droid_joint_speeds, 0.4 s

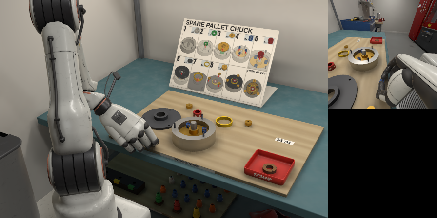R joints -40 16 130 -68 78 168, 462 86 16, 48 -15 -87, -30 -95 0, 1, tips 24 49 155, 26 80 157, 9 63 94, -14 59 84, -31 57 76. Torso joints 481. Base. Camera -450 -595 776, 72 49 -49, 53 -85 -6

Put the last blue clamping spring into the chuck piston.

[0.12, -0.10, -0.04, 0.14, -0.06, -0.51, 1.00, 0.000, 0.000, 0.000, 0.000, -0.004, 0.001, 0.000, 0.000, 0.000, 0.000, 0.000, 0.000, 0.000, 0.000, 0.000, 0.000, 0.000, 0.000, 0.000]
